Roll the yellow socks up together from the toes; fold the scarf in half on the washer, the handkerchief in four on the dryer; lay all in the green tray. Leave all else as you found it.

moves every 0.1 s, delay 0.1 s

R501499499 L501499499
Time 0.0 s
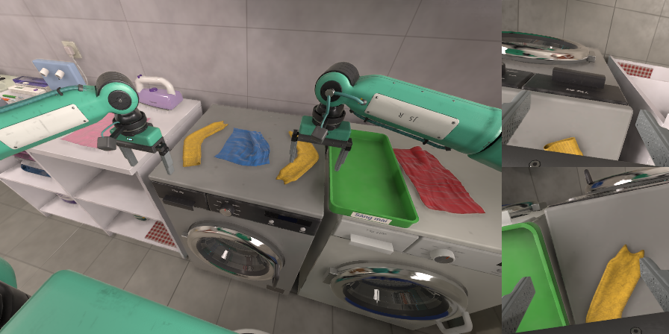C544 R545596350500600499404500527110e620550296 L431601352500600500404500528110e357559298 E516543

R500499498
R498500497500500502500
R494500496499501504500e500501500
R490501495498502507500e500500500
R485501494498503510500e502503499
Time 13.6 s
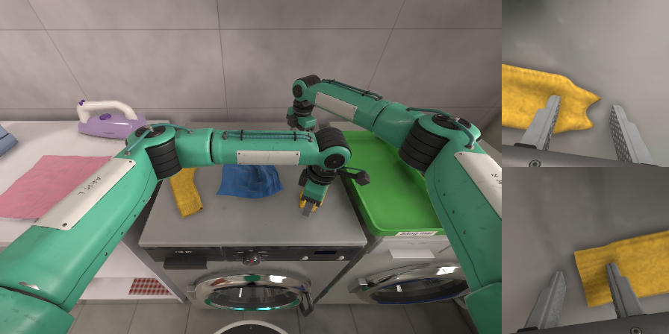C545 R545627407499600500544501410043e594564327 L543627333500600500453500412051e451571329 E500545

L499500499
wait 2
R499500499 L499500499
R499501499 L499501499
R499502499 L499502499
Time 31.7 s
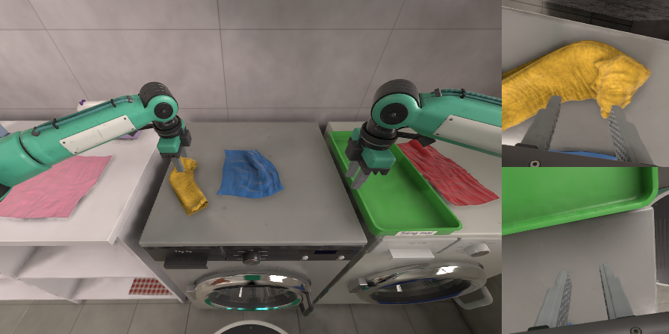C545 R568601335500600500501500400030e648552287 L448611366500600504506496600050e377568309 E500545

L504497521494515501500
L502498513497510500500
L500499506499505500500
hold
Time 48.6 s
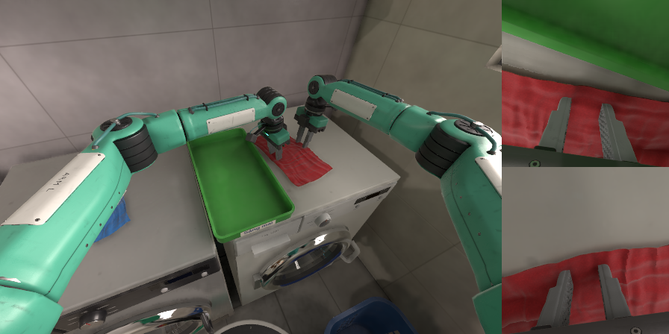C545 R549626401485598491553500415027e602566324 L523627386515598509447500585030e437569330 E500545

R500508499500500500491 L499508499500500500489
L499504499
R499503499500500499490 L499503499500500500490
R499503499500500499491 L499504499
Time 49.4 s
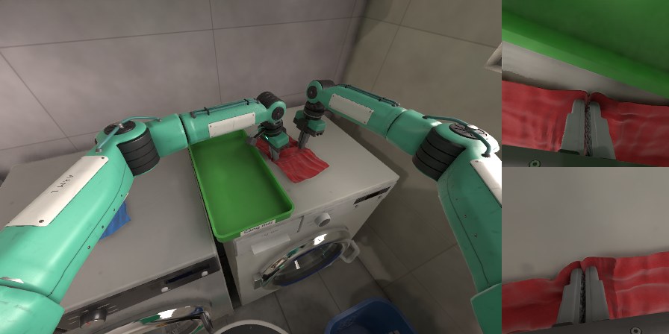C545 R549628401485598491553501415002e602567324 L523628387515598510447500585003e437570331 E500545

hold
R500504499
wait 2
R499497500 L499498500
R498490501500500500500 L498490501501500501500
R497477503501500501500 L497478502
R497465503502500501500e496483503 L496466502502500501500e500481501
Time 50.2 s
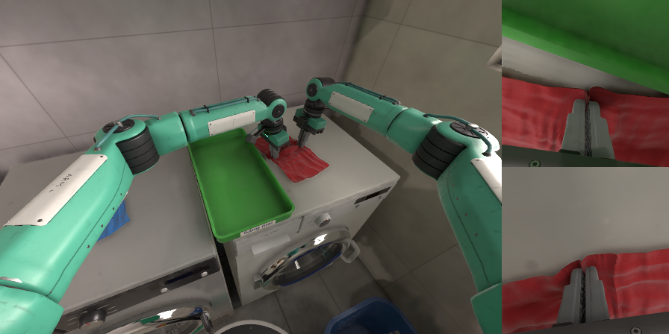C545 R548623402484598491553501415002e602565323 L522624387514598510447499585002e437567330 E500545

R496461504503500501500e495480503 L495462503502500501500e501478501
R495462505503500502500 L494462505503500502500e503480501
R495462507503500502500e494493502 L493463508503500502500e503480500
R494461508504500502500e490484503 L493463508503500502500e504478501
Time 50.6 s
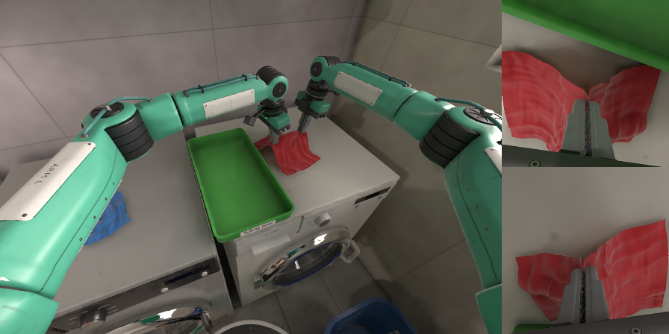C545 R547606405482598496553506416002e601558324 L520607390512598515447494584002e436557331 E500545

R493463508504500502500e490479503 L493462508504500503500
R494462508504500502500 L493463507505500503500
R495471506503500502500 L494471505504500502500
R497483503502500502500 L496483503502500502500
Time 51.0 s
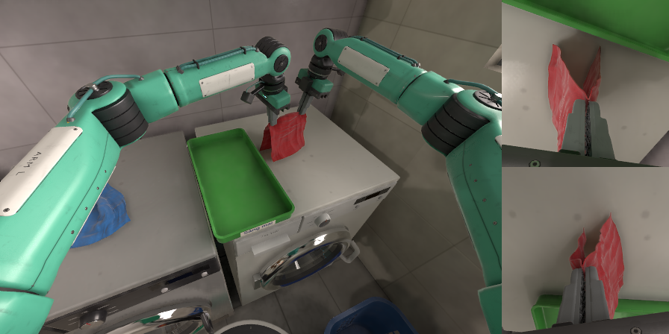C545 R544592409478598501553513416002e598550325 L517592394508598520447487584002e437548330 E500545

R501496497503500502500 L501496497502500502500
R506507489504500502500 L506508489503500502500
R512518480506500503500 L511519480506500503500
R516526475508500505500 L514525474508500505500
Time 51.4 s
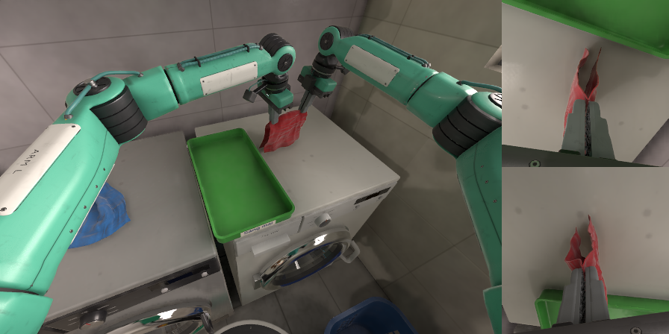C545 R547594405475597507552520417002e609553321 L520595390505596526448480583002e437548330 E500545

R517530472510500506500e550521472 L516529472510500507500
R517530471511500507500 L516529472511500507500
R517530471511500507500 L515529471511500507500
R515529473511500507500 L514528474511499507500
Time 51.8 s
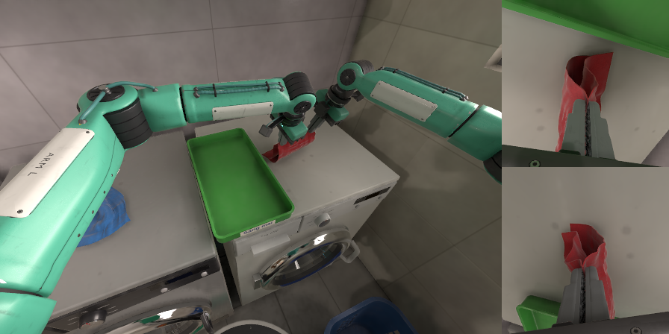C545 R554607393465591522549538422002e630563307 L527608378495591541451462578002e441551331 E500545

R513528475510500506500 L513527476510499506500e521505499
R512526478509500506500 L511526479508500505500
R511525480508500505500 L510524480508500505500
R510523482507500504500 L510523482507500505500
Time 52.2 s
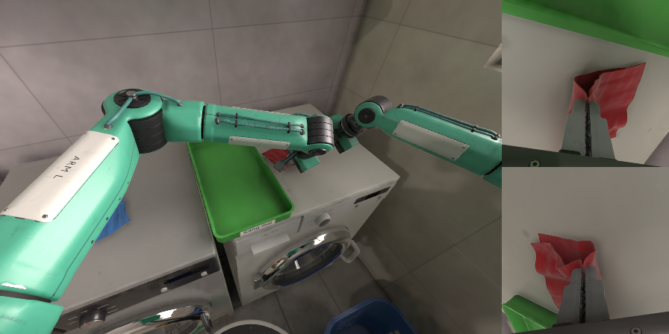C545 R560619383458584535545553428002e643570292 L533620369487583554454447572002e450554330 E500545

R508518485505500503500 L507517486505500504500
R505511490503500502509 L504511490503500502509
R501504494499500499500 L501504494499500499500
R500499496495500497518 L500499496495500497510
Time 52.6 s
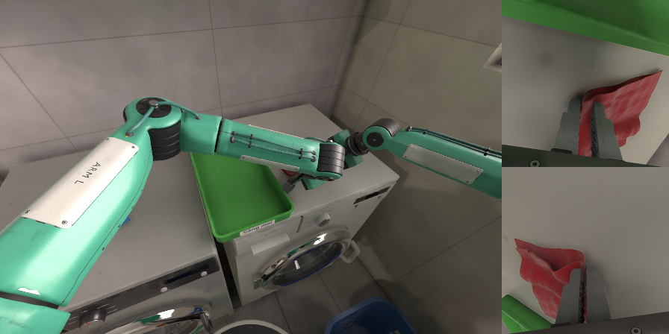C545 R563625379456581538543557430011e646573287 L536626364485581557456443569011e455557330 E500545

R500497497493500496500e495493509 L500496497493500495500
R501497497493500496500 L502498496492500495503
R501497495493500496500 L502498496493500496500
R502499493492500495505 L503499494492500495503
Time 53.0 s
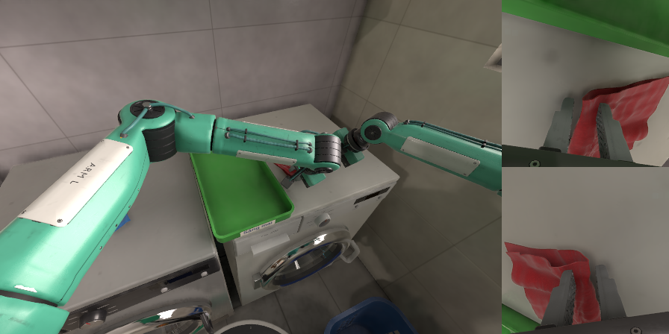C545 R564624378461587529547546425022e645570290 L537625363490587548453454575024e452559330 E500545

R505500490488500492500 L504500490488500492500
R506499489484500489505 L505499488484500490504
R505494491481500488500 L503493489482501488500e483511501
R505487495481500488504 L500487491481501488505e482508501
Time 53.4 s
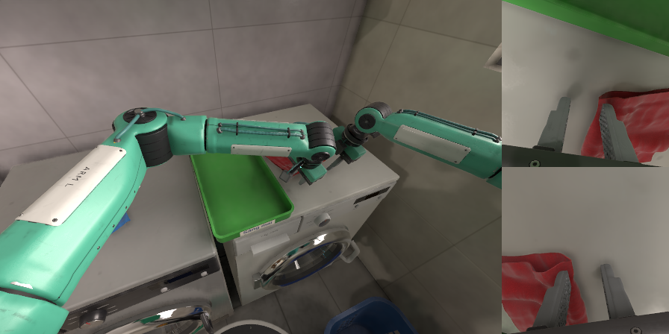C545 R566624374474596508552521417032e639567297 L539624359504596527448479583031e446563331 E500545

R503478505485500490500 L491478498484500490500
R500472514489500493500 L481473505489501493500
R494473516494504496500e476484523 L470474510495505497500
R487478512497509497500 L462478511499510501500
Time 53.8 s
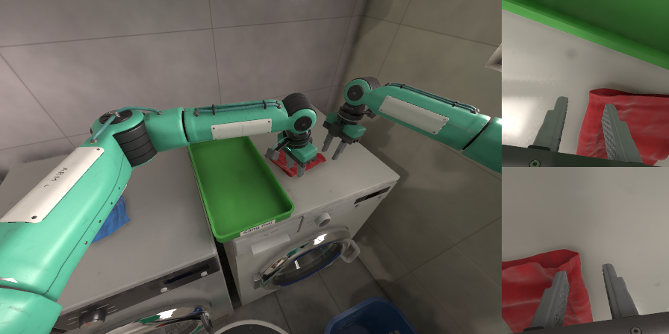C545 R566613379485598491551500414036e629560307 L532614360515598509450499586036e434562331 E500545

R479484499499514496500 L457484509501517503500
R472489488500519496500 L455490507502523504500
R469492481499522496500e494499504 L453492507502526504500e465494494
R469493479499522496500e492495506 L452493506502526505500e466493493
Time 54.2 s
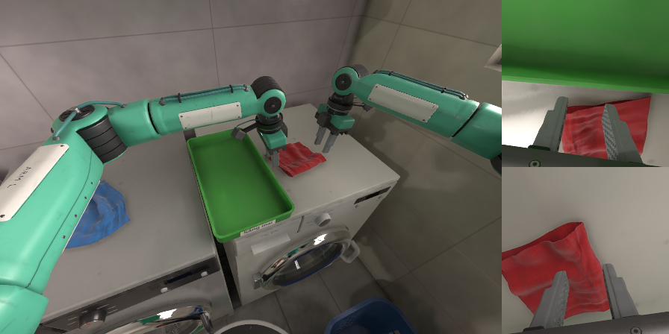C545 R556609375488599493525496403036e626557311 L512609364512599507480495598036e419560329 E500545

R469494479499522496500e489492508 L452494506502527505500e467494493
R469493480499522497500e490493507 L453494506501527504500
R468493479500523497500 L453493506501527504500
R468493479500523496500 L452493506501527504500
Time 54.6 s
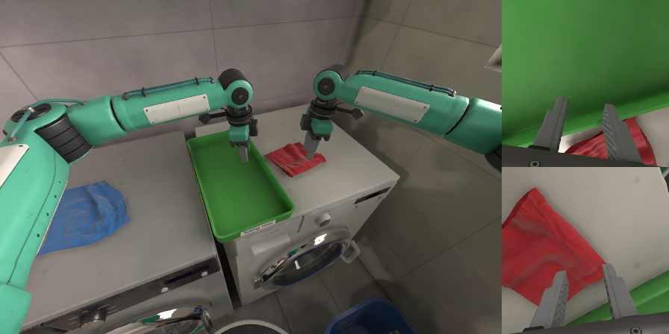C545 R542606366492600496491495401036e622554313 L491607367508600505521493597036e404557324 E500545

R469493479500522497500 L452493506501527504500
R469493479500522497500 L453493506500527504500
R469493478500523497500 L454493506500527503500e475495487
R470493479501523497500e479490511 L454494506500527503500
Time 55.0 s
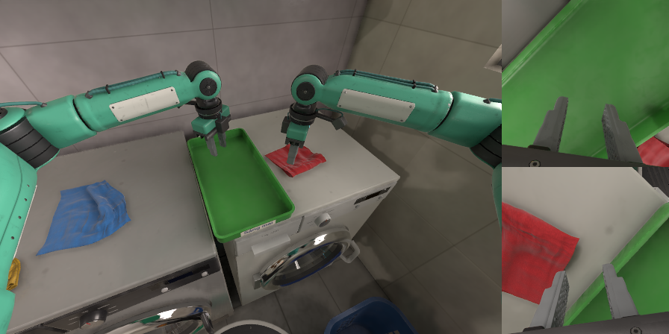C545 R529603357496600498458496410036e615551318 L470604370504600502559495580036e391555318 E500545

R471494480501522498500e480490510 L455493505500526503500
R473494481501520498500e479492510 L459494505499524503500
R480496486500515499500e482495508 L470496504499518502500
R487497491500510500500 L481497502500511501500
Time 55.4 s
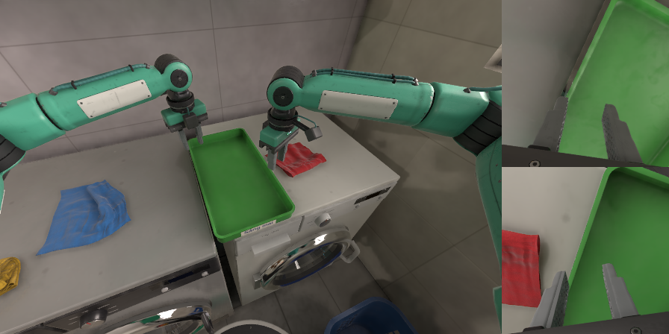C545 R518601350500600500433500426036e607547322 L453602373501600500583499555036e383554313 E500545

R495498495500505500500 L491498500500506501500
L498498499500502501500
hold
hold
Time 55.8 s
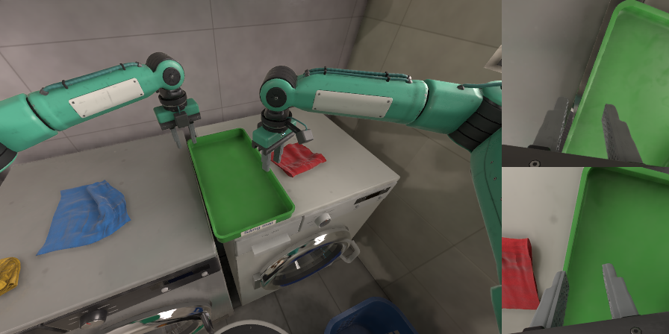C545 R516601349500600500430500429036e605546322 L450601373500600500586500551036e381554312 E500545

hold
L501499499
L502499499
L503499499
R501499499
hold
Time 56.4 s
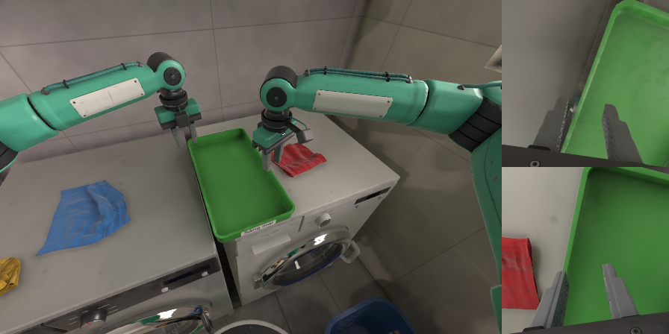C545 R516601349500600500430499429036e605546322 L451601373500600500586500551036e382554312 E500545

L500499499
hold
B500501504
B499504516
B498509532
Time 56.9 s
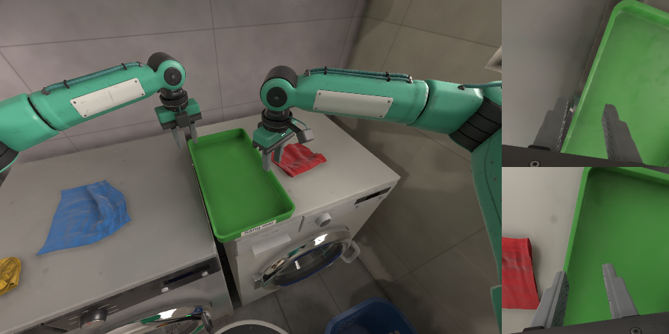C545 R516601349499600500430499429036e603546323 L451601373500600500586500551036e380554311 E500545

B498513547
B497516558
B497517563
B497517564
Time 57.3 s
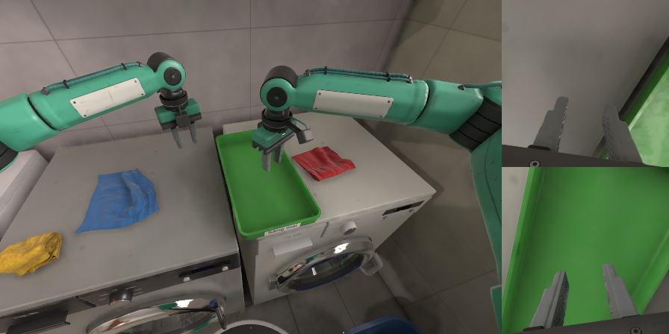C545 R516601349500600499430499429036e602546324 L451602373500600500586500551036e378554309 E500545

B497516561
B497514553
B498511540
B499506523
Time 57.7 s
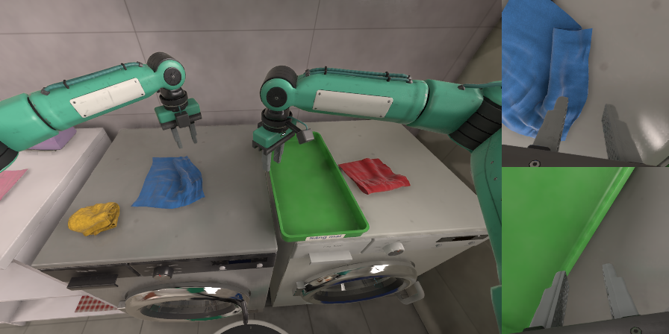C545 R516601349500600500430500429036e604546323 L451602373501600500586499551036e380554311 E500545

R503500500
hold
hold
hold
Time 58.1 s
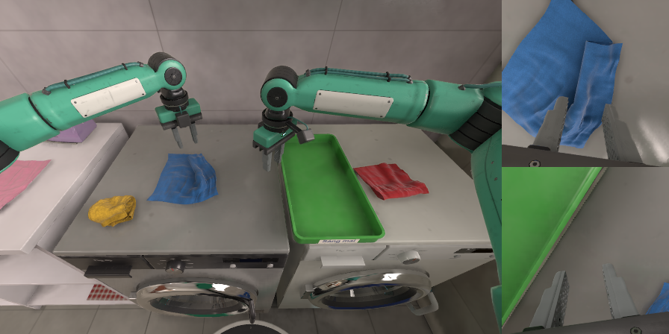C545 R516601349500600500430499429036e605546322 L451601373500600500586500551036e381554312 E500545

hold
hold
hold
hold
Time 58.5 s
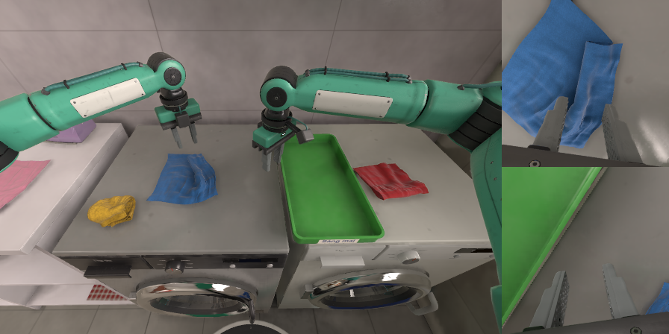C545 R516601349500600500430500429036e606546322 L451602373501600500586500551036e382554312 E500545

R490500500501503500509 L501499501500497500500
R477500502502506500519 L502500503500494500500
R464501504503509500500 L502501506500491500500
R456502505504512501509 L503502508500489501500
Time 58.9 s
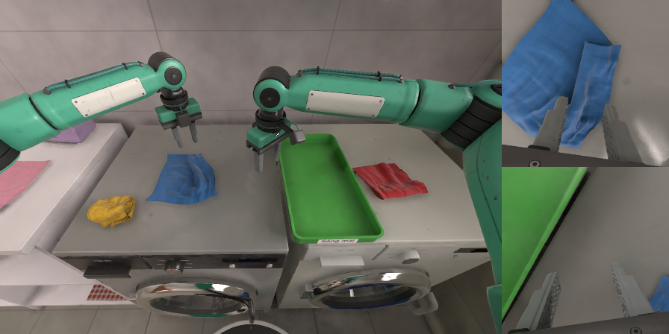C545 R509601350500600501426501433055e597546326 L451602374500600500583500556036e383554313 E500545

R452504505505513501500e456497512 L504502509500488501500
R456504505505511501500 L504503508501489501500
R473501502503507501500 L503501504501493500500e507488504
Le503475500
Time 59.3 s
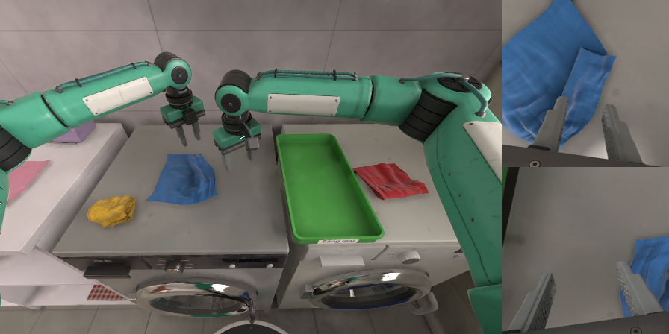C545 R490603352500600507415504447064e581545329 L453603378499600500572500569036e386552315 E500545

R501498499 Le504469499
R502499499 Le505472499
L500499499e507473499
Le509472499
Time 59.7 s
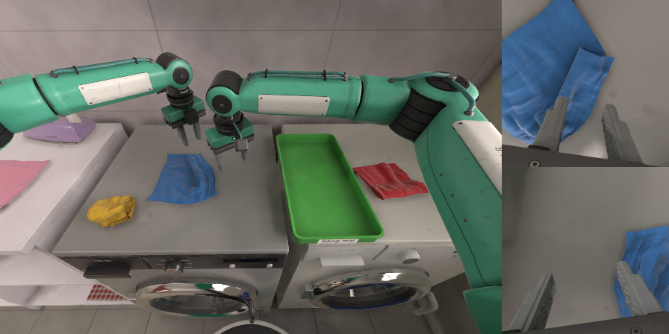C545 R489603352499600508414504448064e580545329 L453603378500600500571500570036e387539314 E500545

Le511472499
R492500500501502500506 L502499501500498501500e512479501
R472503502503507501500 L503502505500493501500e512492505
R456506505504511501500 L503505508500489500500e511499506
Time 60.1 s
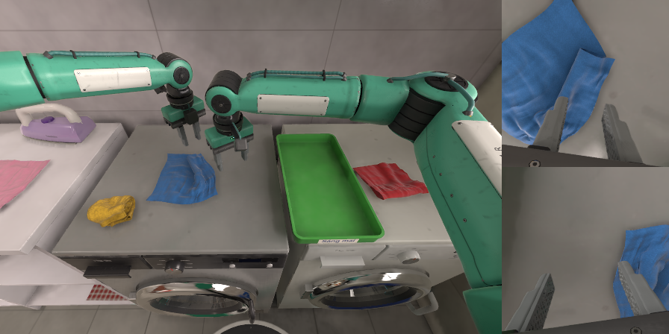C545 R485603353499600509413504451070e574545330 L453603379499600500569501572036e391530314 E500545

R452507506504513501500 L502507508500488500500e511503507
R452507505504513502500 L503507509501488501500e511506508
R453508504505512503500 L505507509501488501500e511507508
R454509505505512503500 L505508508501488500500e511507508
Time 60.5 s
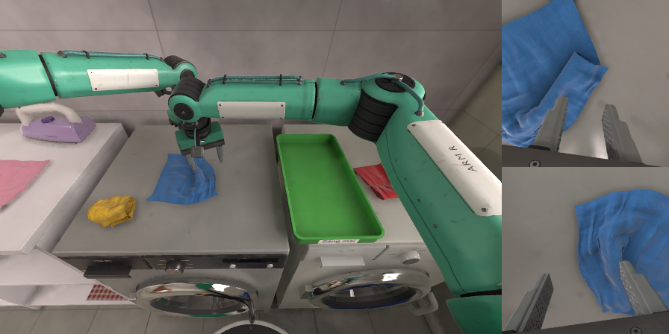C545 R464607355500599515405504469070e554547330 L454607383498600500555501583036e396531316 E500545

R453510506505513503500 L505509508501488500500
R455512505505512503500 L504510508500489501500
R460515504504510503500 L503514507500490501500
R471520504503508502500e466513489 L503519505501492500500
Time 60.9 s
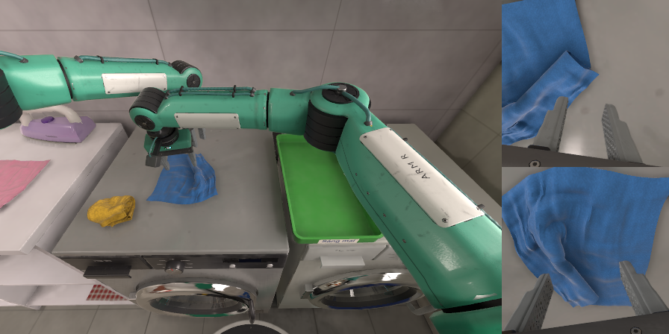C545 R444612358500598521401502487070e533551326 L456612388498600500539501592036e400534319 E500545

R485527502502504502500 L503526502501496500500
R495528500 L502528500e506515507
R501524500 L502524500e506511506
R502518499 L501519499
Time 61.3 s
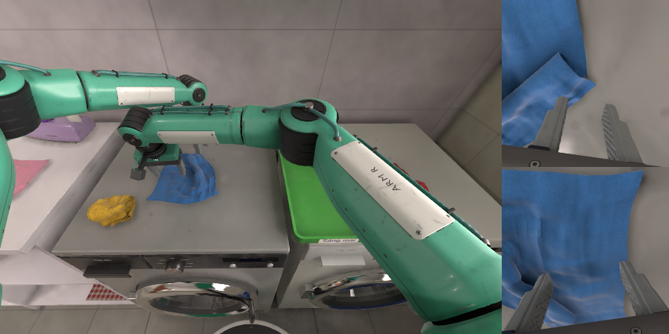C545 R437624359499597523400501492070e528557324 L456623389497600501534500594036e401539321 E500545

R501513498 L500514498
R500507499 L500507497500499500488
R501507499500500499500 L499502496
L498501494500500500479
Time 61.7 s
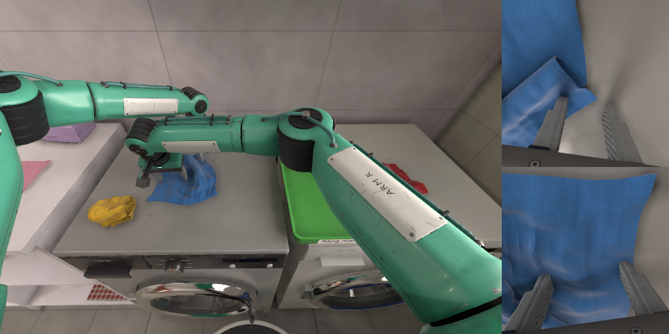C545 R437628359498597524400500492070e527559325 L456629389497600501534500594024e401542322 E500545

L497502493
L497502493500500500494
L497501493500500500494
L498501495500500500495
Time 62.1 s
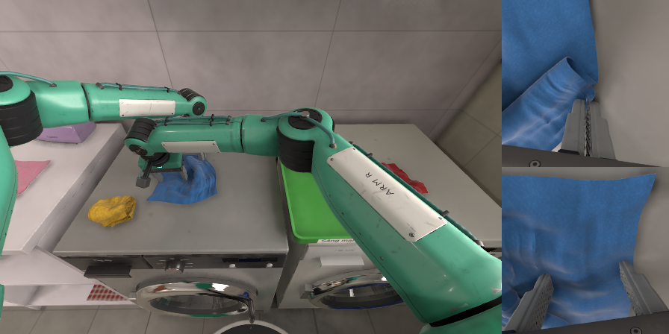C545 R437628360498597524400500492070e527559325 L455629386498600501534500594002e398541321 E500545

L499502497
L501501498500502501500
L504499500499504500500
L509495502499507499500
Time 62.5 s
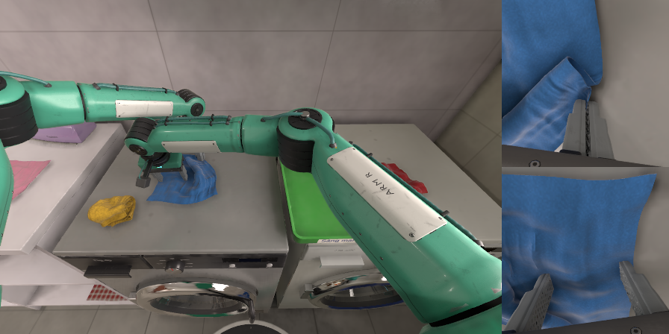C545 R437628360498597524400500492070e527559325 L455628385497600501536500593001e398541321 E500545

L515491504499511499500
L518490506500513499500e516499507
L519494507500514499500
L521498506500514499500
